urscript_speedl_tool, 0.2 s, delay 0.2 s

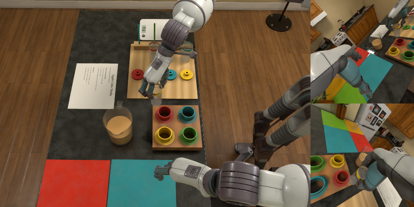R 10 949 675, -1 100 0, -71 -1 -71, 47, tips 21 24 153, 30 92 154, 6 91 154. L 93 828 253, 1 100 0, 90 0 -43, 119, tips 21 14 152, 30 -130 154, 6 -130 154. Base. Camera 1125, 1 84 54, 100 -1 0

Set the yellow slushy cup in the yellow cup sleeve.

speedl(in_tool([0.203, 0.115, -0.025, 0.00, 0.00, 0.00]), a=5) # right
rq_move(185) # right
set_thumb([0.000, 0.000, 0.000]) # right
set_index([0.000, 0.000, 0.000]) # right
set_middle([0.000, 0.000, 0.000]) # right
speedl(in_tool([0.000, 0.000, 0.000, 0.00, 0.00, 0.00]), a=5) # left
rq_move(0) # left
set_thumb([0.000, 0.000, 0.000]) # left
set_index([0.000, 0.000, 0.000]) # left
set_middle([0.000, 0.000, 0.000]) # left
set_base([0.000, 0.000, 0.00])
